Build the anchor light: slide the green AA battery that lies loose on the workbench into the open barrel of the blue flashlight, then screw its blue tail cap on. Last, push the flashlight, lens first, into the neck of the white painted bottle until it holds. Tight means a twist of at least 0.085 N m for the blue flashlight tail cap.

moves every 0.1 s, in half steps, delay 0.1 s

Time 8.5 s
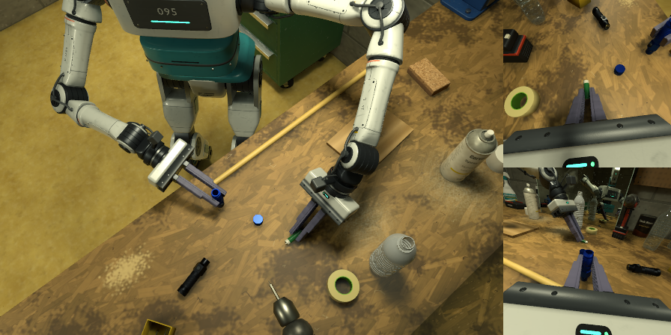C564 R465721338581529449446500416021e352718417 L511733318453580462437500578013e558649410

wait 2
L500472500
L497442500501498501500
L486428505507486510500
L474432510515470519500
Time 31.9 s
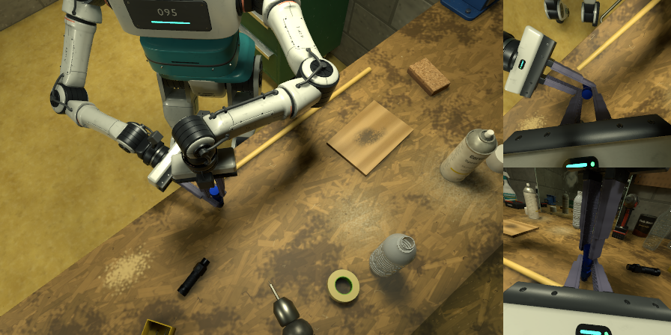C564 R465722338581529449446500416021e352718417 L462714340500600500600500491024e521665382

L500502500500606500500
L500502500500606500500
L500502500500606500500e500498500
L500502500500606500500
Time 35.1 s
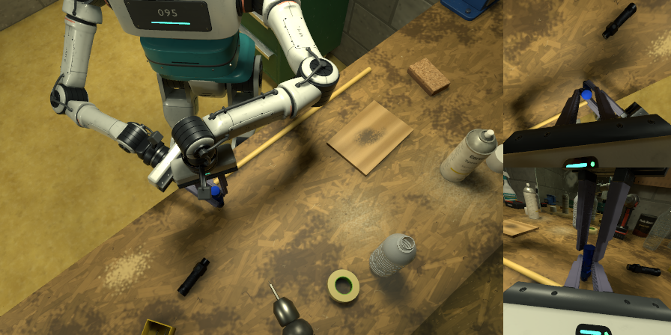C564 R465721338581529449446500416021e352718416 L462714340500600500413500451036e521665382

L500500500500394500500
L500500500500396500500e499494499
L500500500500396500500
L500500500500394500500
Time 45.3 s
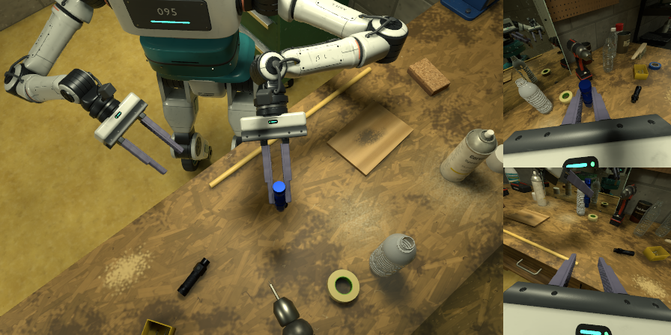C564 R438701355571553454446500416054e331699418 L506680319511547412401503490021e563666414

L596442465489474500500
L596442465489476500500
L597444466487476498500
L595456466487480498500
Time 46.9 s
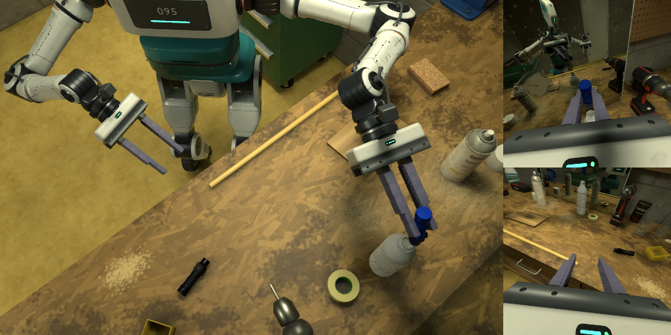C564 R438702355571553454446500416054e331699418 L560663299535534413407501463021e567666421

hold
hold
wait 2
L500512503
L498524504
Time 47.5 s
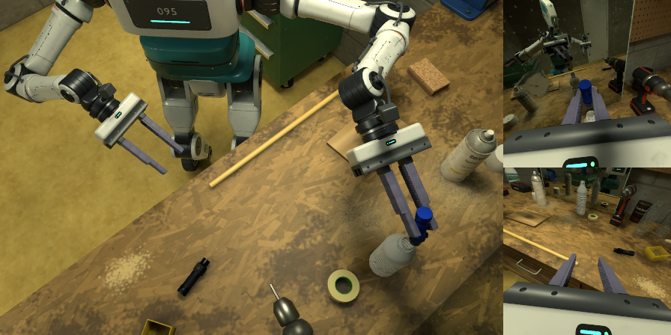C564 R438702355571553454446500416054e331699418 L561663299535534413407500463021e568666422

L501530504
L501530504
L498522504
L499514501
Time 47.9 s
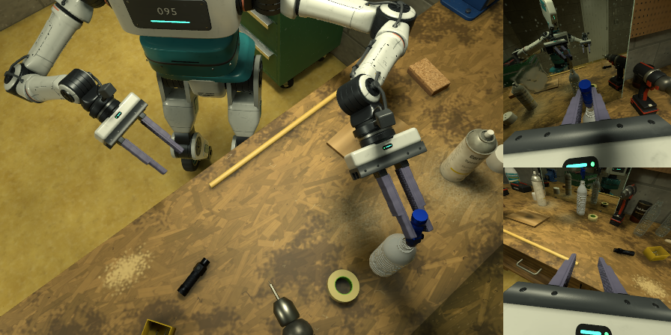C564 R438702355571553454446500416054e331699418 L561669300535534413407500463021e569668424

L500510503
L500506503501500501500
L500504500506500503500
L501502499510500505500
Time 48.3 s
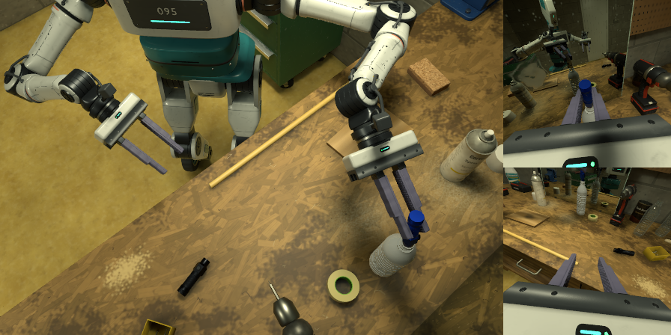C564 R438702355571553454446500416054e331699418 L560672300535535413407500463021e569668424

L503502494517500506500
L503504489522500509500e481482468
L503506486524500511500
L503506489522500509500
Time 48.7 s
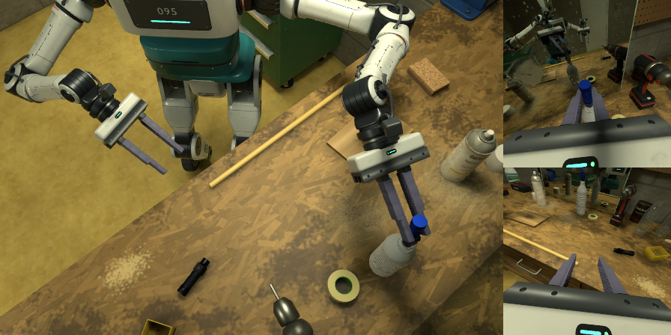C564 R438702355571553454446500416054e331700417 L561672298532549419407500463021e565665417

L502504493514500506500
hold
hold
hold
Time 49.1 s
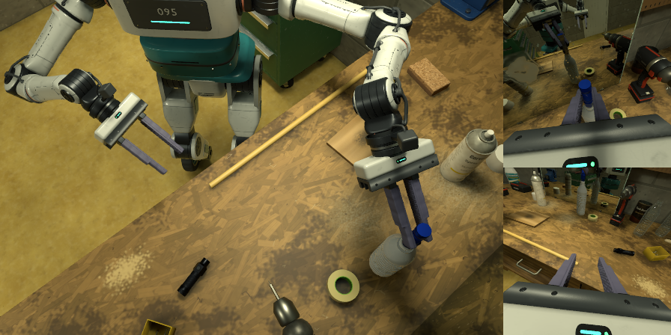C564 R438702355571553454446500416054e331700417 L561673297531557424407500463021e563663414

L500504500
L500508500
L501514501
L500518500503500500500
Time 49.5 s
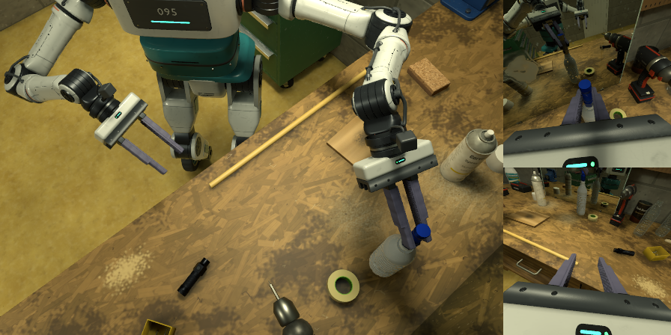C564 R438702355571553454446500416054e331700417 L561674297531557424407500463021e564664415

L501524499506500500500
L503534497507500502500
L503542497508500503500
L503548497510500505500
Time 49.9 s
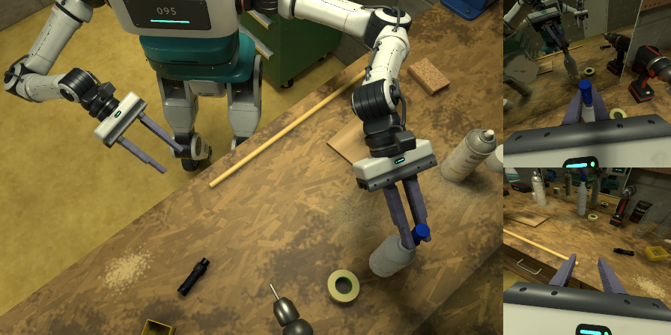C564 R438701356572553454446499416054e331700417 L561675297530557424407500463021e564664415

L503550497
hold
hold
L504556496513500505500
L504560496
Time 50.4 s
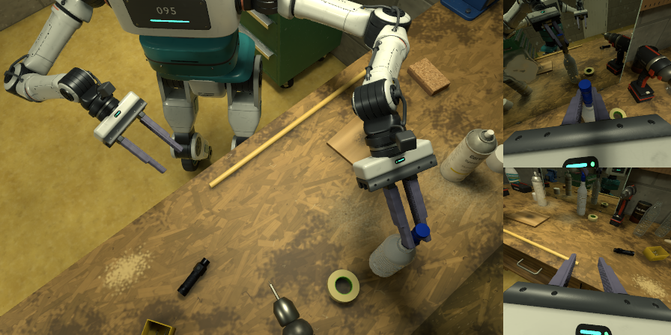C564 R438701356572553454446499416054e331700418 L561675297530557424407499463021e563664414

L504560496513498505500
hold
hold
L503544497511500503500
L503528497507500502500
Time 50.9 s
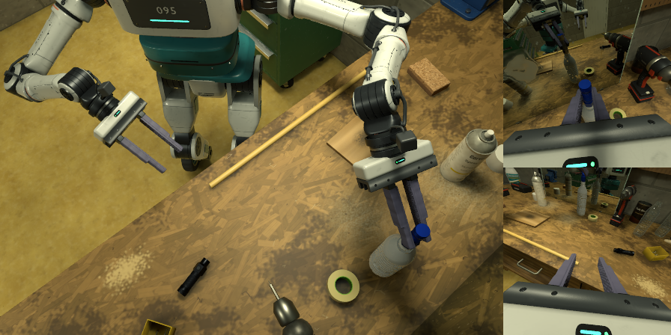C564 R438701356572553454446499416054e331700418 L561675297530557424407499463021e563664414

L501512499504500502500
L500498500501500499500
L500490500
L500486500
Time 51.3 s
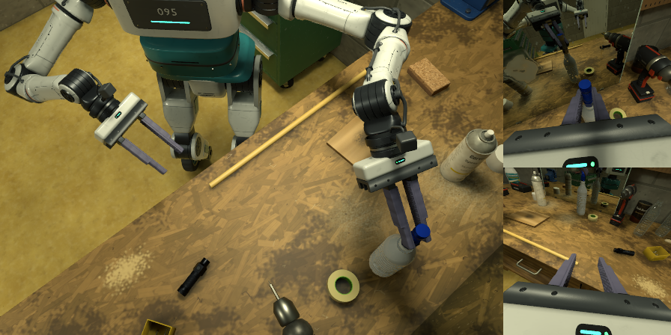C564 R438702355571553454446500416054e331700417 L562674297531557424407500463021e563664414

L500488500
hold
hold
hold
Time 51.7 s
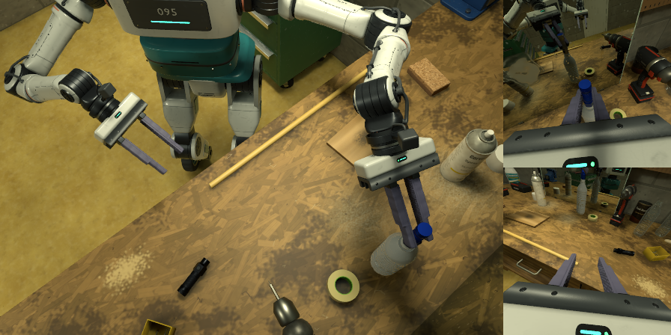C564 R438702355571553454446500416054e331700417 L562673297531558424407500463021e563663414

L499506501
L500512500
L500510500
L500506500
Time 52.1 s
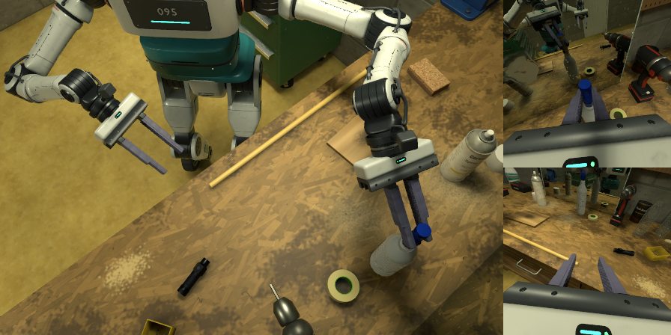C564 R438702355571553454446500416054e331700417 L562674297531558424407500463021e563664414

L500504500
L500502500500500500535
hold
hold
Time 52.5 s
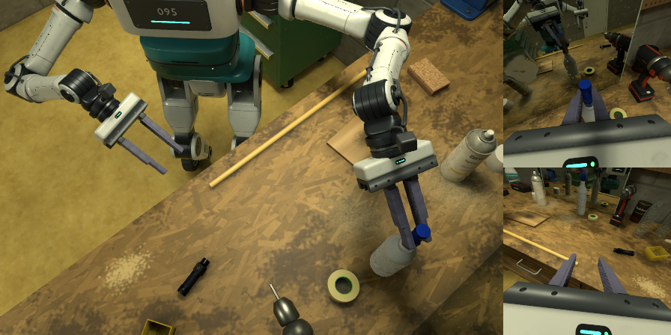C564 R438702355571553454446500416054e331700417 L562675297531558424407500463027e563664414

hold
hold
hold
L499500501
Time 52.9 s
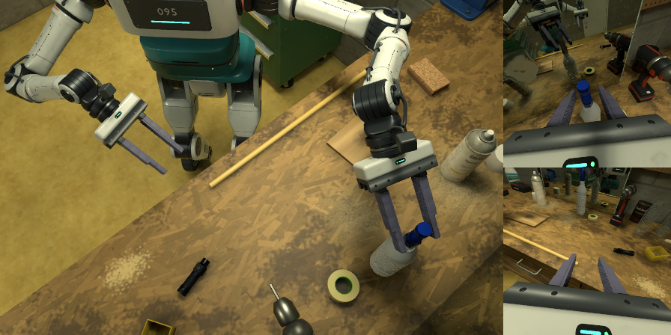C564 R438702355571553454446500416054e331700417 L562675297531557424407500463056e563664414

L495490513
L489480527
L483472540
L478468553
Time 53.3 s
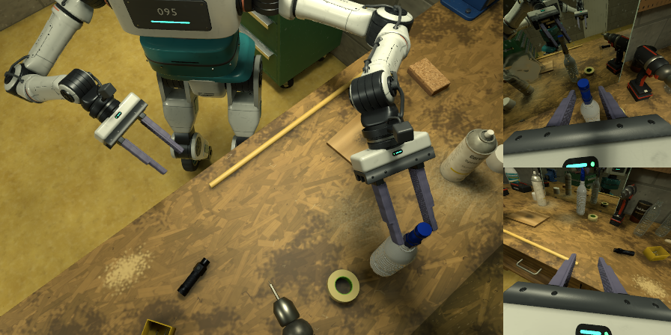C564 R438702355571553454446500416054e331700417 L559671303531557424407500463056e565664417

L469470575
L463474592
L468482582
L477490560
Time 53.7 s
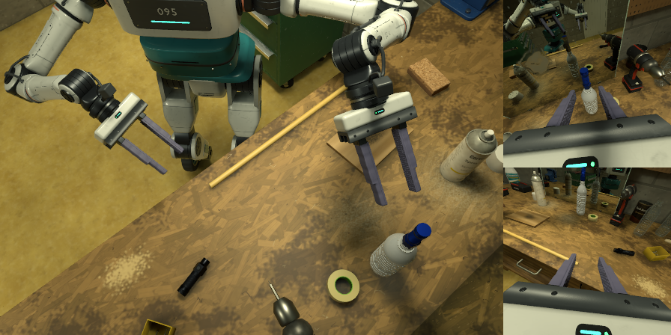C564 R438702355571553454446500416054e331700417 L552665320531557424407500463056e569663426

L488498531
L497500508
hold
hold
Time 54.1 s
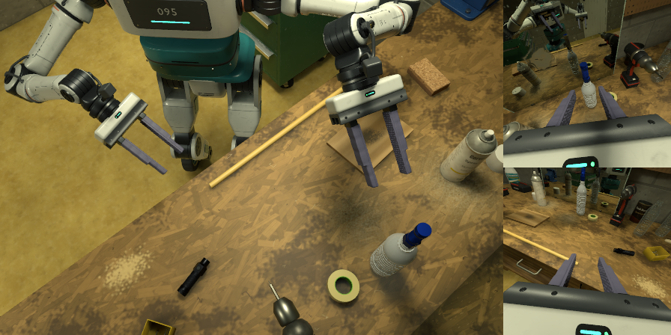C564 R438702355571553454446500416054e331700417 L551664324531557424407500463056e570663427

hold
hold
hold
hold
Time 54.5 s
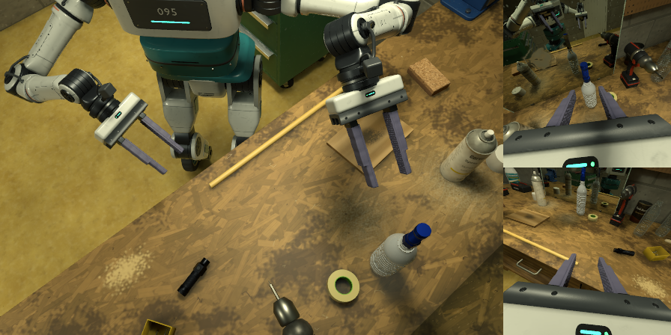C564 R438702355571553454446500416054e331700417 L551664324531558424407500463056e570663427

hold
hold
hold
hold
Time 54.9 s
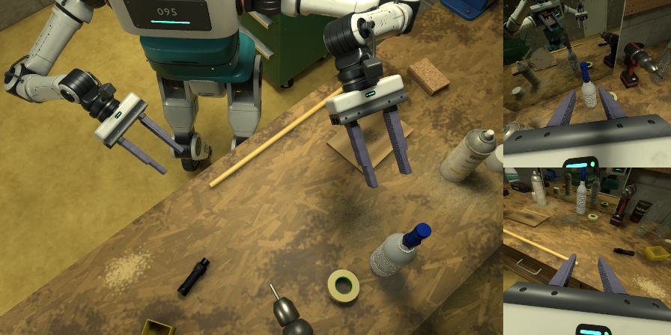C564 R438702355571553454446500416054e331700417 L551664324531558424407500463056e570663427

hold
hold
hold
hold
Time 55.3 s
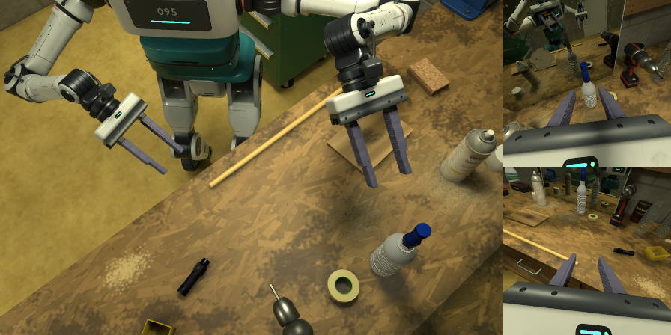C564 R438702355571553454446500416054e331700417 L551664324531558424407500463056e570663427

done
